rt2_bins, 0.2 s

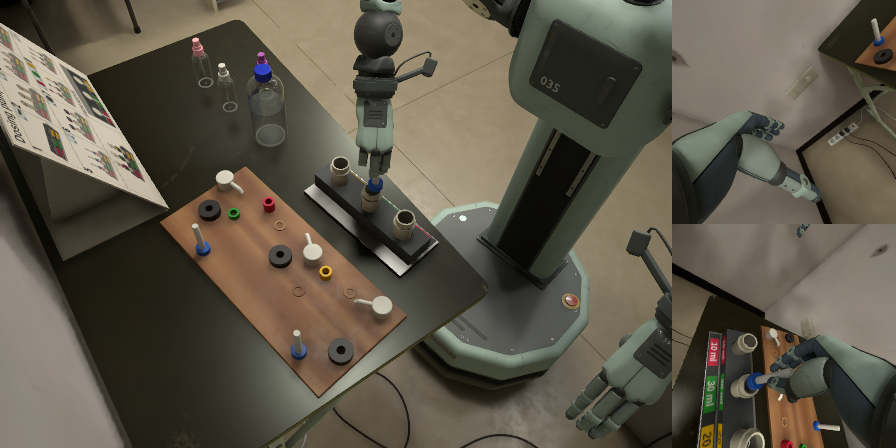R 400 -151 158, 0 -2 -100, 71 70 -1, 4, tips 13 30 105, 20 46 105, 5 47 105, -8 35 51. L 486 281 216, 0 0 -100, -100 0 0, 81, tips 13 10 103, 18 -89 104, 3 -89 105, -11 -90 102. Base. Camera 845 209 827, -39 -40 -83, -73 69 1

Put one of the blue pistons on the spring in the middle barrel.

0 128 127 127 128 127 128 255 128 128 128 128 128 128 128 128 128 128 128 128 128 128 128 128 128 128 0 128 128 128 128 128 128 128 128 128 128 128 128 128 128 128
